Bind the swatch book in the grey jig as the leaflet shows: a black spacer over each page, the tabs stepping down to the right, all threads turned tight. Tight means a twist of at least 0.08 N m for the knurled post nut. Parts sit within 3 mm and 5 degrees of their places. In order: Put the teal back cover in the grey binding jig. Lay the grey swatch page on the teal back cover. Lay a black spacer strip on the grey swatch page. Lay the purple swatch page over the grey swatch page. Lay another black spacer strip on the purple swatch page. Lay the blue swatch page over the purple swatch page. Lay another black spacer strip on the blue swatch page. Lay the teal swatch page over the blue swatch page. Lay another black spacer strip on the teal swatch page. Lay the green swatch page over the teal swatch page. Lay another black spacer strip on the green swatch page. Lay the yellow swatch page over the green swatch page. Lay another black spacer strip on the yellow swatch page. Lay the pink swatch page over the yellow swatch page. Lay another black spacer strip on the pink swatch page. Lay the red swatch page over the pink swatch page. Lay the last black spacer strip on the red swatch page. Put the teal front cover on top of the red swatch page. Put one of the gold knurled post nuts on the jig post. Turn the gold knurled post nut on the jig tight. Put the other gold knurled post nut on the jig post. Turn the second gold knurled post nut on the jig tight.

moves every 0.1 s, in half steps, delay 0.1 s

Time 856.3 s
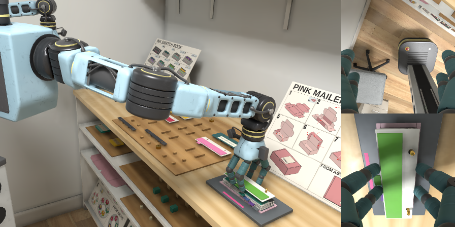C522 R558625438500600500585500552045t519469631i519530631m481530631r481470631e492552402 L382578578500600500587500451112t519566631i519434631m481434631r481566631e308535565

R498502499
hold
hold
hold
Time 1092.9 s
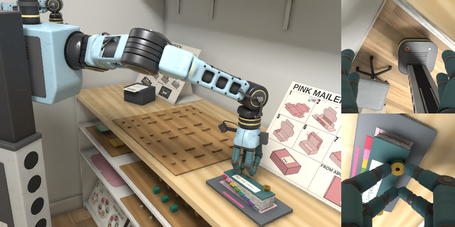C522 R559621446506600495568500574014t518485630i519515631m481506628r481494628e486538435 L378578616500600500592500460112t519566631i519434631m481434631r481566631e305537596

R475498492498664500500
R474498496498664499500
R473498501500664498500
R475498506500664498500
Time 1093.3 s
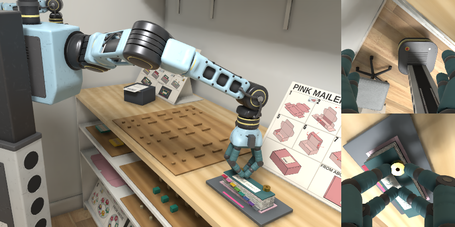C522 R556621444499600492600500496014t518485630i519515631m481506628r481494628e488534437 L378578616500600500592500460112t519566631i519434631m481434631r481566631e305537596

R478498512500664500500e504490507
R481498515500664500500
R484498519500664500500
R489498521500664500500t501507498i500489496m500495499r500505499
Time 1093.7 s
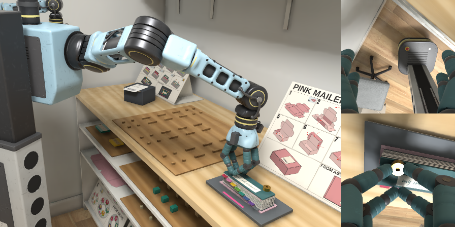C522 R553621446494600495561500421011t518486630i519513630m481505627r481495627e488532439 L378578616500600500592500460112t519566631i519434631m481434631r481566631e305537596

R491498523500664500500
R498496523500664500500t500505498i500492497m500498499r500503499
R502498522500664500500t500504499i500494498m500499500r500501500
R509498520500664500500t500503499i500495498m500501500r500499500
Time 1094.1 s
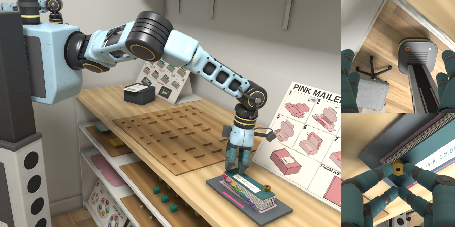C522 R552621450492600502479500402011t518487630i519513630m481506628r481494628e489529440 L378578616500600500592500460112t519566631i519434631m481434631r481566631e305537596

R511498518500656500500t500502500i500496499m500502501r500498501
R509498512500616500500t500502500i500496499m500502501r500497501
R504498507500570500500i500496499m500502501
Rt500502499i500496499m500502501r500497501
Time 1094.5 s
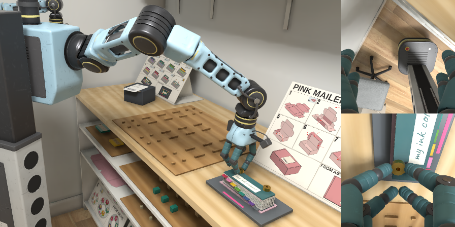C522 R554621452496600506417500444015t518485631i519516631m481508629r481492629e491526443 L378578616500600500592500460112t519566631i519434631m481434631r481566631e305537596

Rt500502499i500497499m500503501
Rr500498501
hold
Rt500503499i500495499m500499500r500501500
Rt500502499i500497499
Rt500501500i500499500m500499500r500501500
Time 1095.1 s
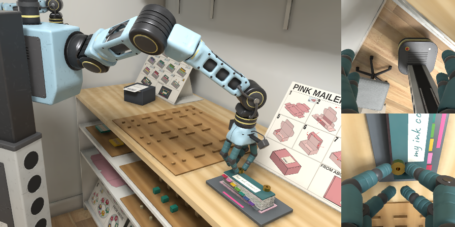C522 R554621453496600507413500451015t518484631i519516631m481510630r481490630e491526443 L378578616500600500592500460112t519566631i519434631m481434631r481566631e305537596

Rt500498500i500502500m500502500r500498500
Rt500495500i500505500m500505500r500495500
Rt500493500i500508500m500510500r500490500
Rt500496500i500508500
Rt500498500m500507501r500493501
